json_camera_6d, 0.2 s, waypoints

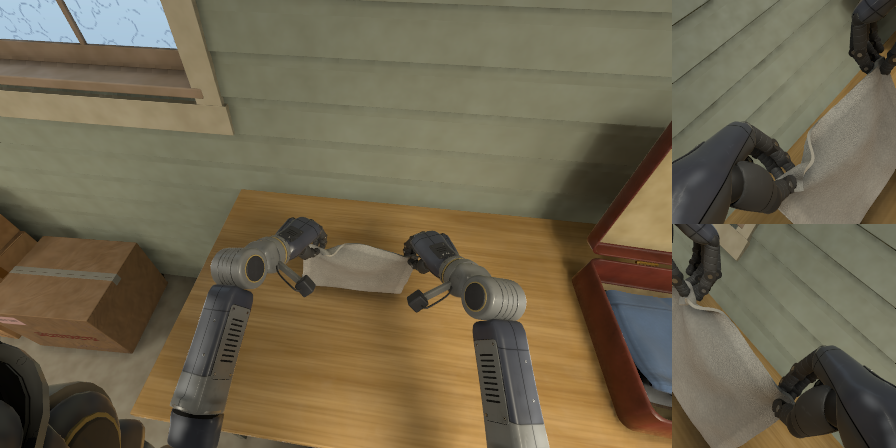R 169 80 698, -11 33 94, -28 -92 29, 0, tips 16 44 122, 20 59 126, 4 58 126, -12 51 122, -28 53 109. L -45 57 715, 21 36 91, -49 84 -22, 0, tips 17 -43 123, 22 -59 126, 4 -58 126, -13 -51 122, -27 -53 109. Base. Head 9 49. Camera 1574, 0 -66 -75
{"right": {"position": [0.169, 0.080, 0.698], "rotation": [-0.954, 0.228, -0.192, -0.277, -0.917, 0.287], "gripper": 0.000, "thumb": [0.016, 0.044, 0.122], "index": [0.020, 0.059, 0.126], "middle": [0.004, 0.058, 0.126], "ring": [-0.012, 0.051, 0.122], "little": [-0.028, 0.053, 0.109]}, "left": {"position": [-0.045, 0.057, 0.715], "rotation": [0.845, 0.402, -0.354, -0.494, 0.840, -0.224], "gripper": 0.000, "thumb": [0.017, -0.043, 0.123], "index": [0.022, -0.059, 0.126], "middle": [0.004, -0.058, 0.126], "ring": [-0.013, -0.051, 0.122], "little": [-0.027, -0.053, 0.109]}, "base": [0.000, 0.000, 0.000], "head": [0.151, 0.852]}

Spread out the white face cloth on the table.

{"right": {"position": [0.167, 0.105, 0.697], "rotation": [-0.955, 0.229, -0.190, -0.277, -0.918, 0.283], "gripper": 0.000, "thumb": [0.018, 0.066, 0.112], "index": [0.020, 0.041, 0.118], "middle": [0.004, 0.050, 0.122], "ring": [-0.012, 0.052, 0.122], "little": [-0.028, 0.053, 0.109]}, "left": {"position": [-0.047, 0.082, 0.714], "rotation": [0.845, 0.400, -0.356, -0.490, 0.845, -0.214], "gripper": 0.000, "thumb": [0.019, -0.067, 0.111], "index": [0.020, -0.041, 0.119], "middle": [0.004, -0.049, 0.122], "ring": [-0.013, -0.051, 0.121], "little": [-0.027, -0.053, 0.109]}, "base": [0.000, 0.000, 0.000], "head": [0.152, 0.855]}
